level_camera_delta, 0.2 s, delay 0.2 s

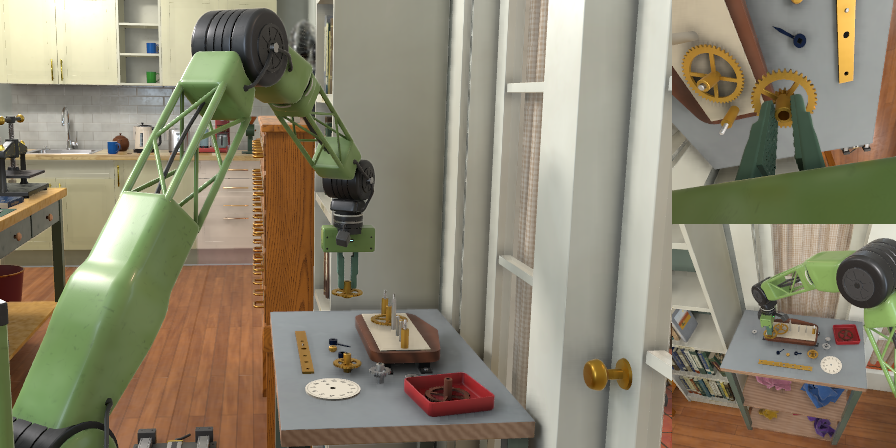R 30 415 1629, 0 100 0, -99 0 -11, 16. Base. Camera 526, 0 16 99, 100 -1 0

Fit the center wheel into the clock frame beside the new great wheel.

R568453451500500500493 B500500500
